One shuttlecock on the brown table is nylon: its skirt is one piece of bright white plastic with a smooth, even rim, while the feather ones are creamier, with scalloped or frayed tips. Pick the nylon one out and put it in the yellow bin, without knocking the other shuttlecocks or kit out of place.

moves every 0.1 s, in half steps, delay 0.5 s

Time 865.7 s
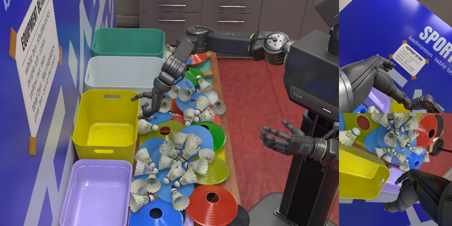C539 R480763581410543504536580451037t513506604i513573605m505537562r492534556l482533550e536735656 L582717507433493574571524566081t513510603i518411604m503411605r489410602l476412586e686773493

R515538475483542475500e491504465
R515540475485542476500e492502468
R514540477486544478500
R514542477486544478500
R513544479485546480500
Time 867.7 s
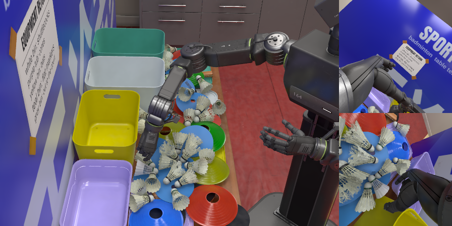C539 R488802570470585544492544410037t513506604i513573605m505537562r492534556l482533550e532744638 L582717507433493574571524566081t513510603i518411604m503411605r489410602l476412586e686773493

R504496501
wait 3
R502500501i500499500
R501514498t500497500i500502500
R499532496499502502500
R499552496500502506500
R496564499499504508500t500499500
R495570503499502508500
R494570506498502506500
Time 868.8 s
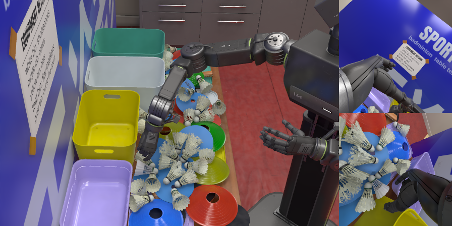C539 R488802570470585544492544410037t513505604i513573605m505537562r492534556l482533550e532744638 L582717507433493574571524566081t513510603i518411604m503411605r489410602l476412586e686773493

R492564510498502506500
R492558510
R494548511499500502500e504514489
R494540511
R495530509
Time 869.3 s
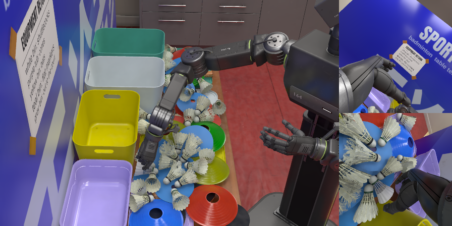C539 R487814570468584544489543411041t513503604i513575605m505537562r492534556l482533550e533748636 L582717507433493574571524566081t513510603i518411604m503411605r489410602l476412586e686773493

R498522506
R501514504
hold
hold
hold
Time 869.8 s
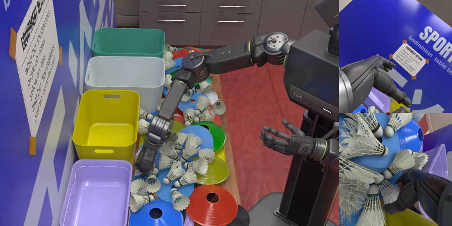C539 R485825572467583544488543410041t513503604i513575605m505537562r492534556l482533550e534752634 L582717507433493574571524566081t513510603i518411604m503411605r489410602l476412586e686773493

hold
Rt500505500i500494500
hold
Rt500505500i500494500
Rt500504500i500494500
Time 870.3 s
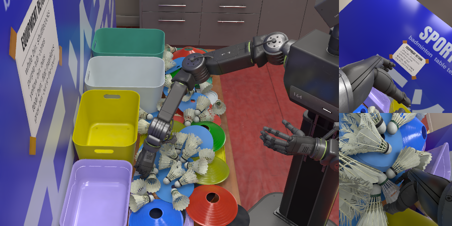C539 R485827572467583544488543410041t513503604i513575605m505537562r492534556l482533550e535753634 L582717507433493574571524566081t513510603i518411604m503411605r489410602l476412586e686773493

Rt500504500i500495500
Ri500495500
Rr500500499
Rt500507500i500493500m500500497r500500497l500500498
R503490497
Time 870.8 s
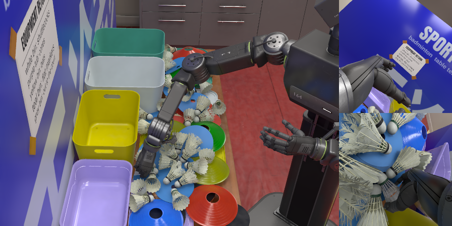C539 R485827572467583544488543410033t513507604i513569605m505537562r492534556l482533550e535753634 L582717507433493574571524566081t513510603i518411604m503411605r489410602l476412586e686773493

R507474492t500509499i500492499l501500498
R516452484i501492499m500500497r500500498l501501498
R527426475500498500500r500500498
R535402470502494501500i501492499m500500497r500500498l500500498
R539382471504488501500
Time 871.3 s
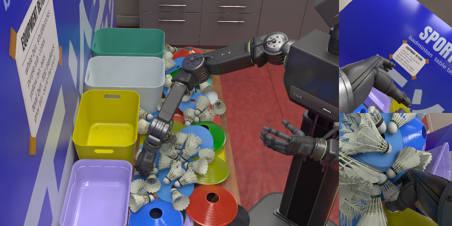C539 R485827572467583544488543410031t513509605i513566605m505537561r492534554l482533549e535753634 L582717507433493574571524566081t513510603i518411604m503411605r489410602l476412586e686773493

R534372480504482501500m500500498r500500498l500500498
R523368493506476502500
R510376508506476502500
R497390522506476502500e492452523
R492418525506480502500t501509500m500501499r500501499l500501499
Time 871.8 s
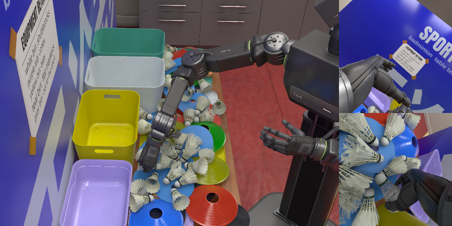C539 R489815568466583544489543410030t512509604i513566605m505537557r492534551l482534546e534750635 L582717507433493574571524566081t513510603i518411604m503411605r489410602l476412586e686773493

R492448518
R497476509
hold
hold
hold
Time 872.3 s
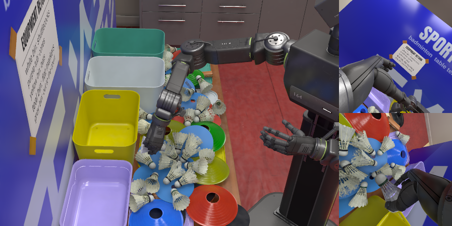C539 R491791568457581540502545411030t512509604i513566605m505537555r492534549l482534544e532741640 L582717507434493574571524566081t513510603i518411604m503411605r489410602l476412586e686773493

R487478519502494501500
R472460541504486501500
R448452569506476502500
R430458589506468502500
R418476599507464504500
R415498604507462504500
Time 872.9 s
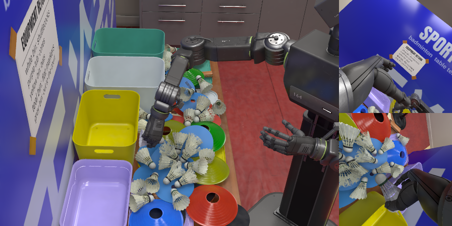C539 R490786569456580540506547412030t513509605i513566605m505538554r492535549l482535543e531737642 L582717507433493574571524566081t513510603i518411604m503411605r489410602l476412586e686773493

R415522604509462505500
R417540603509460505500
R423560599509462505500
R429576592509462505500
R437592582509464505500
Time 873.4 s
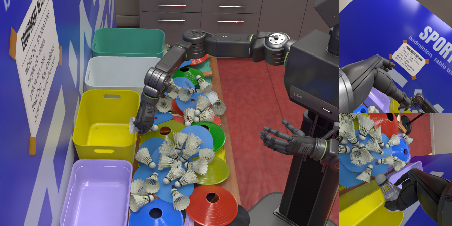C539 R479779582449579535519550415030t513509605i513566605m505538554r492535549l482535543e533734649 L582717508433493574571524566081t513510603i518411604m503411605r489410602l476412586e686773493

R446604575509466505500
R458612564507468504500
R467618554507472504500
R480614542504476506500
R490606530504480506500
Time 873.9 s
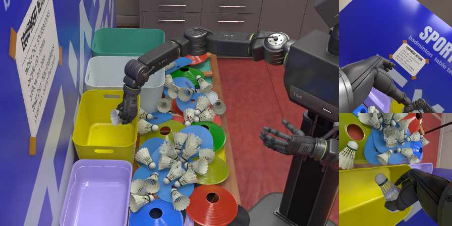C539 R462788602439576524540555426030t513509605i513566605m505538554r492535549l482535543e535735654 L582717508433493574571524566081t513510603i518411604m503411605r489410602l476412586e686773493

R497592520503486503500
R503578511503490503500
R506562506
R508546503502498501500
R508528501
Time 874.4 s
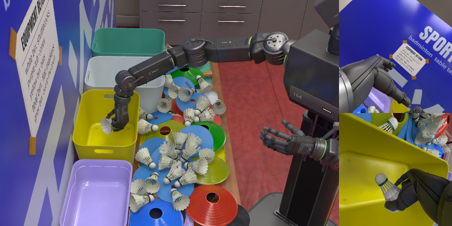C539 R452811615434574513553559439030t513509605i513566605m505538554r492535549l482535543e534744646 L581717508433493574571524566081t513510603i518411604m503411605r489410602l476412586e686773493

hold
R504502499t499508499r500501499
hold
hold
hold
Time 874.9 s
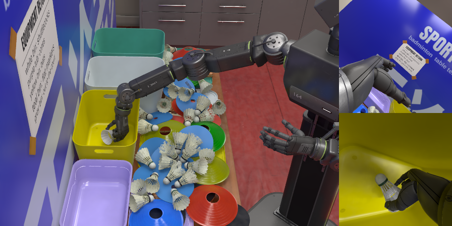C539 R452826618431572509556561444030t513509605i513566605m505538554r492535549l482535543e535752637 L582717507433493574571524566081t513510603i518411604m503411605r489410602l476412586e686773493

Rt500504500i500496500
Rt501500500i500500501
Rt500499500i500501500
Rt500498500i500501500
Rt500498500i500502499
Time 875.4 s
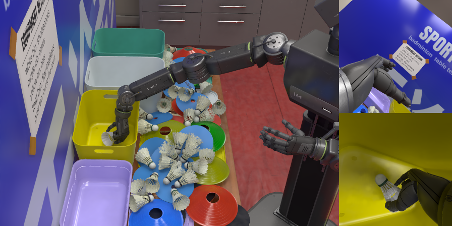C539 R452828617432572510556561444031t512509604i513566605m505538554r492535548l482535543e535753635 L582717508433493574571524566081t513510603i518411604m503411605r489410602l476412586e686773493

Rt500496500i500505500m500500501r500499501l500500501
Ri500506500m500499504r500499504l500499503
Rt501498500m500500505r500499503
Rm500500505l501498503
Rm500500504r500500502l501499503
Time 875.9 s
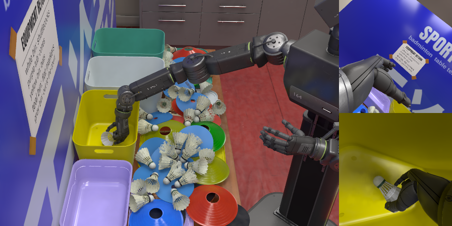C539 R452828617432572510556561444032t512508604i512567606m505538554r492535548l482535543e535753634 L582717508433493574571524566081t513510603i518411604m503411605r489410602l476412586e686773493

R504486501t500494500i500506500m500499503l501499502
R504468501t500489500i500511499
R504442499t500486499i500514498r500500502l500500502
R506416502m500500501
R508394503
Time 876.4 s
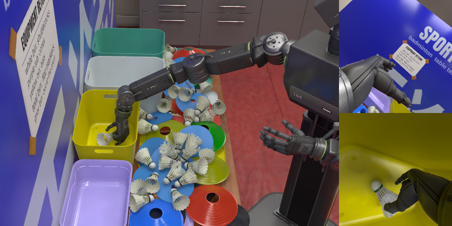C539 R452828617432572510556561444039t512504604i512574606m505537559r492534551l482534546e535753634 L582717508433493574571524566081t513510603i518411604m503411605r489410602l476412586e686773493

R510378501r500500502
R512370502
R515366501
R518366502
R523370501
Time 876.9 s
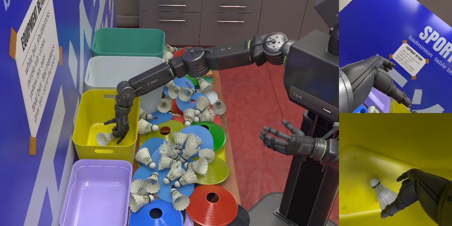C539 R452821617432572510556561444059t512491604i512587604m505536562r492534554l482533549e534749642 L581717508433493574571524566081t513510603i518411604m503411605r489410602l476412586e686773493

R527378503
R531390502
R535406503
R537424502
R531446502
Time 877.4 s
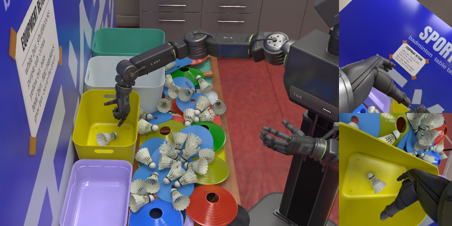C539 R454796618431572510556561444061t513490603i512589604m505537563r492534556l482533550e535737655 L582717508433493574571524566081t513510603i518411604m503411605r489410602l476412586e686773493

R520468503
hold
hold
R504496499
hold
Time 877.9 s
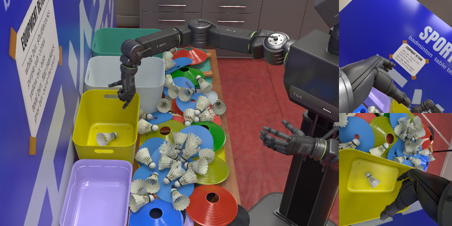C539 R460775618431572510556561444061t513490603i512589604m505537563r492534556l482533550e538730663 L582717508434493574571524566081t513510603i518411604m503411605r489410602l476412586e686773493

hold
hold
hold
hold
hold
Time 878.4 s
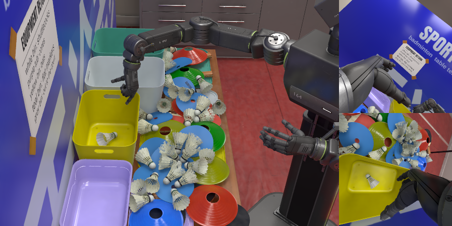C539 R462772618432572510556561444061t513490603i512589604m505537563r492534556l482533550e539729665 L581717508433493574571524566081t513510603i518411604m503411605r489410602l476412586e686773493

hold
hold
hold
hold
hold
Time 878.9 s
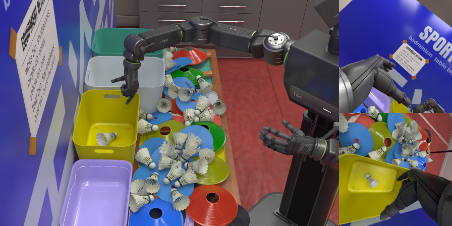C539 R462771618432572510556561444061t513490603i512589604m505537563r492534556l482533550e539729665 L582717508433493574571524566081t513510603i518411604m503411605r489410602l476412586e686773493

done
